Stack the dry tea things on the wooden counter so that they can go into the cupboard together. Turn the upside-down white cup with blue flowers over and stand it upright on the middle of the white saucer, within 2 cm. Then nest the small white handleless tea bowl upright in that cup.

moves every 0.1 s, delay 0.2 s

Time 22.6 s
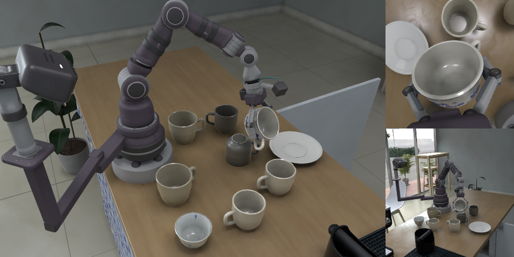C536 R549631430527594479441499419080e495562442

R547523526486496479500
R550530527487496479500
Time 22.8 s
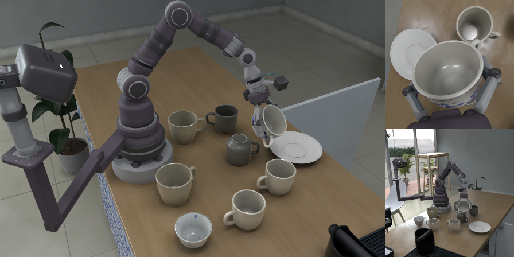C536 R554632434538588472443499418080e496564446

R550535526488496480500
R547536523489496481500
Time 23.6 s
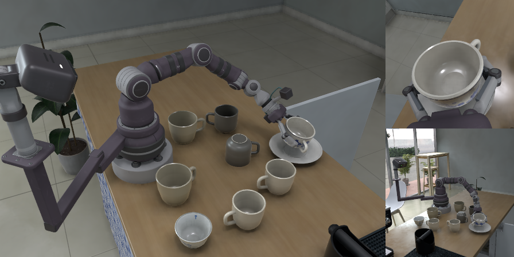C536 R579649446572554457449499414080e507595462

R500501500
hold
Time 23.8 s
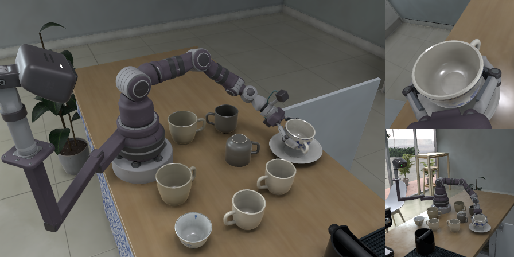C536 R579650446576547456450500413080e507599463

hold
hold
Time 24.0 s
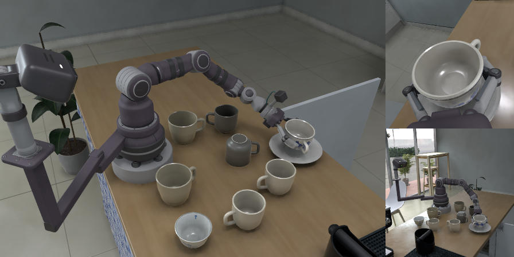C536 R579650446577546455450499413080e506601464

hold
R501502500499493498500
R502503501498486495500
R502505502497479493500e502497497
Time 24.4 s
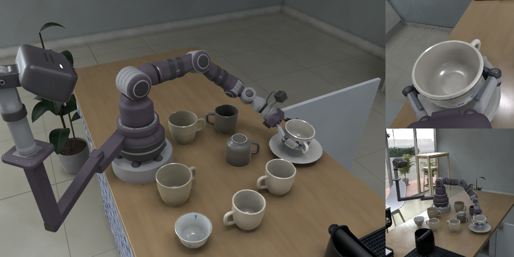C536 R579650446577546455450499413080e506601464

R502507504498478492500
R501510503498481493500
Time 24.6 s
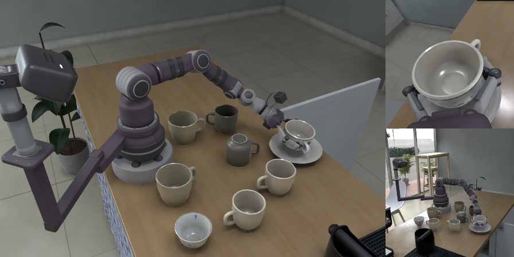C536 R580651446580544459455500411080e506600464

R501512502499486495512
R500510501
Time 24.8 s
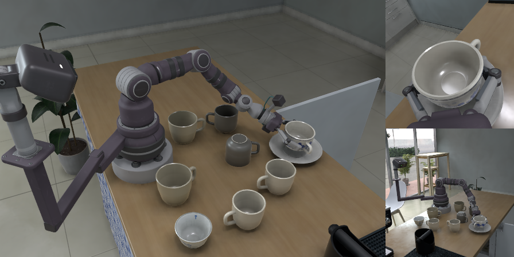C536 R580652447586540469466500406080e507600463

R500506501500496499500
hold
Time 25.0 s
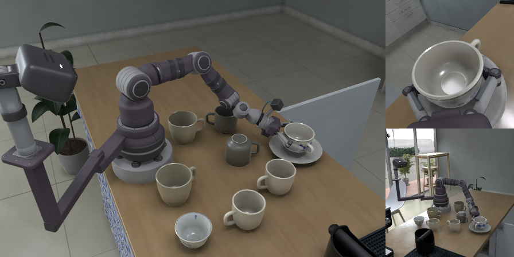C536 R580654447590536476475500403080e507602463

hold
hold
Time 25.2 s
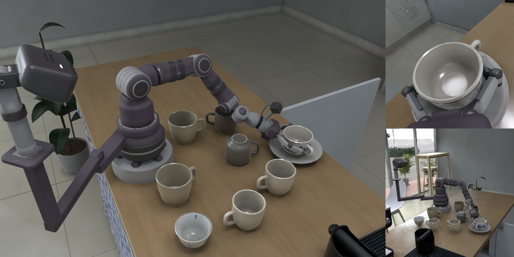C536 R580655447591535479478500403084e507603463

hold
hold
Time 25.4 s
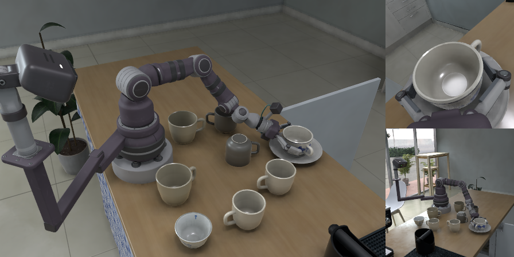C536 R580655447591535480478500402092e507603463

R500487500
R500471500
R498453498500501500500
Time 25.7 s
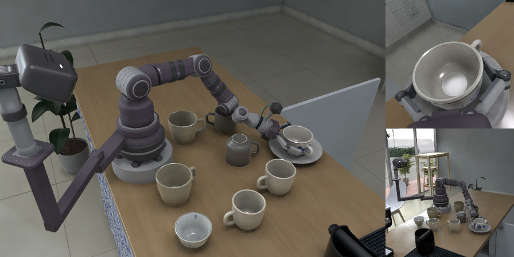C536 R580655447591535480478500402092e507603463

R496442495500503501500e491444495
R488441487501508503500e487440490
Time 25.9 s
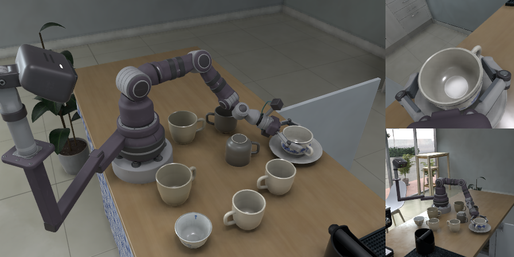C536 R580652447591535480478500402092e507600463

R480446479502514505500e485441483
R472460471503519507500
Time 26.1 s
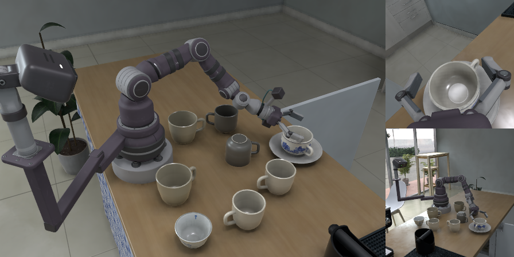C536 R579641446591536478476500403092e506592463

R468473467503522508500
R466484464504524509500
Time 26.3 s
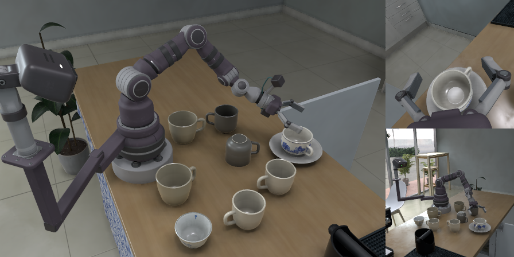C536 R576632443588539472469501405092e504582461

R464491462504525509500
R463495460505526509500
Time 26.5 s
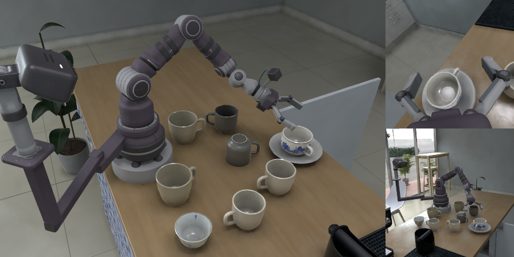C536 R573629439584542465461501408092e501575458

R461497459505525508500
R461497459506525508500
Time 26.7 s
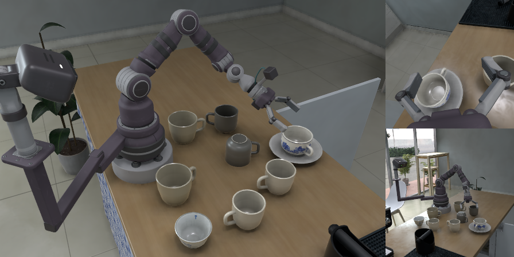C536 R566627432574548454447501415092e499572457

R460497458507525507500
R459497457507526507500
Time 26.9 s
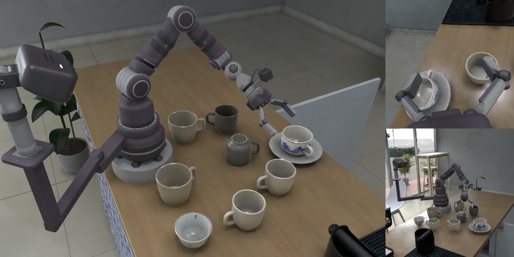C536 R561626427568552448439501421092e497569455

R458498456508526506500
R458498457508526506500
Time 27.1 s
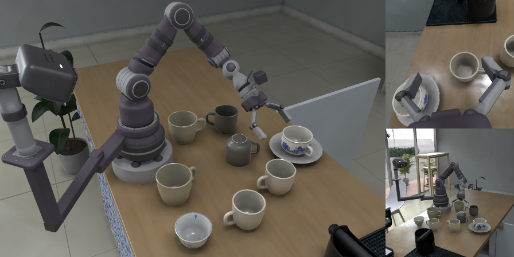C536 R554626419556557440427501432092e496566453

R458498457508525505500
R458498457508525505500
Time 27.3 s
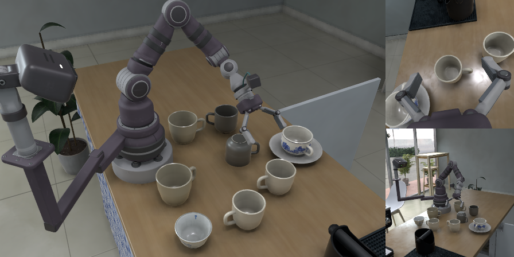C536 R547625413546562436418501443092e494564450

R458497457509525504500
R458497457509525504500
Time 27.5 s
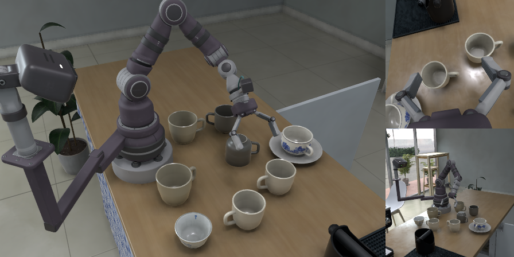C536 R541625406535566433411501454092e493562447

R459497458510525503500
R460498459509525502500
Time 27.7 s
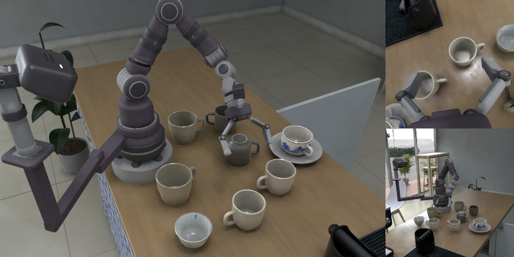C536 R534624399525570433406501466092e491560444

R461498461509525502500
R462498462509525501500
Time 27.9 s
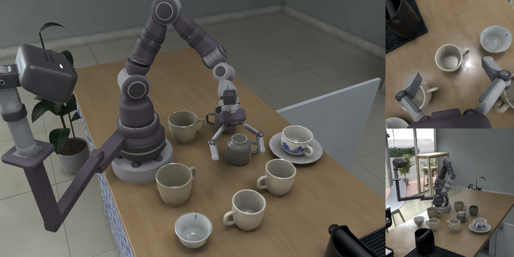C536 R528624392514574434402501479092e490559441

R463499463510525500500
R464503464510525499500
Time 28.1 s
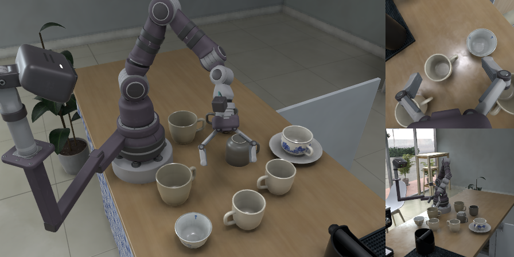C536 R523624388507576436401501489092e489558438

R465508465509524499500
R469520468508522499500
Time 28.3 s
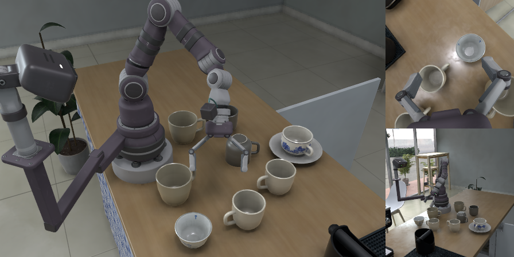C536 R516624380497581441400501506092e489558435

R473532473507518499500
R481542482505513499500
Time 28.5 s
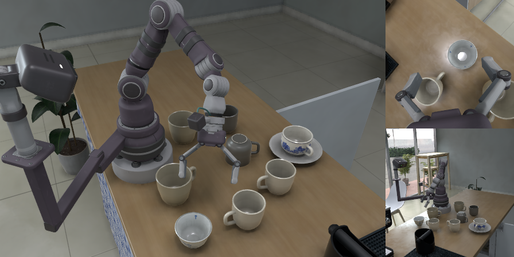C536 R510625375490584446402501520092e490559432

R489545490
R495542496
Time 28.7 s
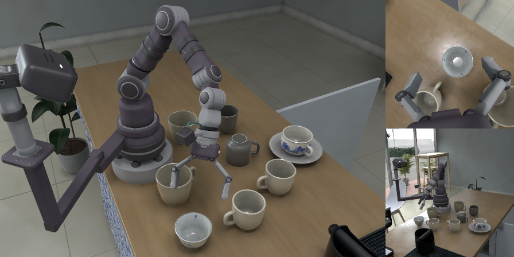C536 R506630370485586450404500529092e493561428

R498535499
R500523500
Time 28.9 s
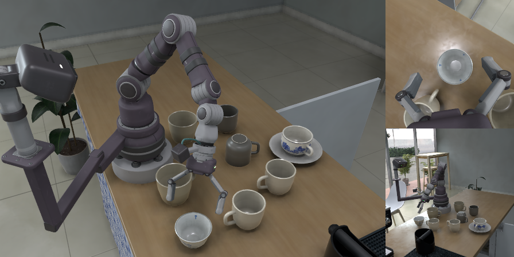C536 R505637369483586452406500533092e497565425

hold
hold
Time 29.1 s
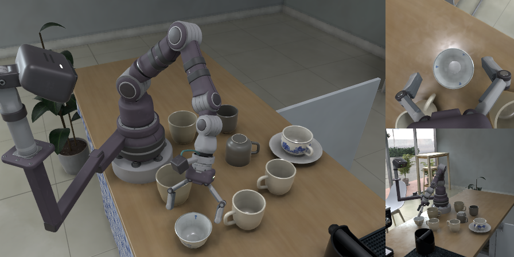C536 R504643368483586453406500534092e500568423

hold
hold
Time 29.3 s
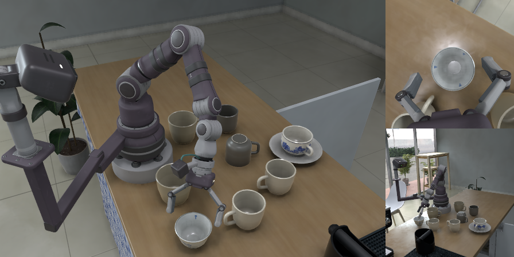C536 R504645369483586453406500533092e501569422

R500508501
R500515502501501500500
R500518502
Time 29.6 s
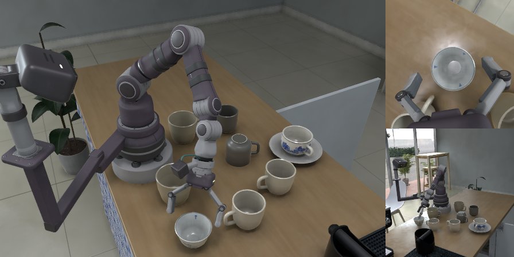C536 R504645369483586453406500533092e501569422

R500515501
R500510501
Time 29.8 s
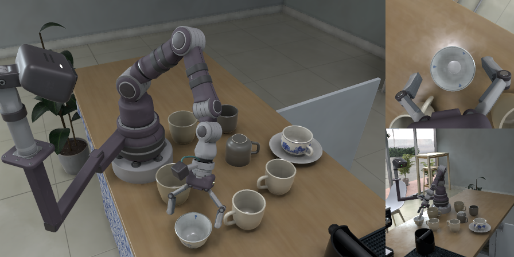C536 R504647369483586453406500534092e502570421

R500506500500500499480
R500503500
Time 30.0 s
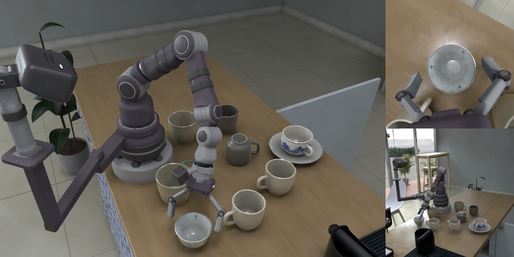C536 R504649369483587453406500534092e503572421

R500502500
hold
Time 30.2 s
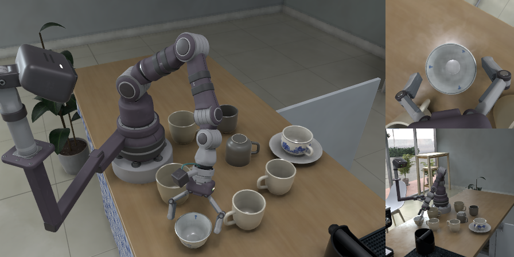C536 R504651369483587453406500534092e504573420

hold
hold
